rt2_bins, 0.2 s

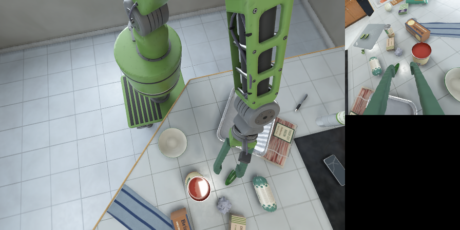R 248 -636 183, -8 -58 -81, -92 35 -16, 61. Camera 51 -498 769, 5 22 -97, 97 -23 0

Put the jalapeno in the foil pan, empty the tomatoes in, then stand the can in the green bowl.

0 157 112 102 126 143 99 143
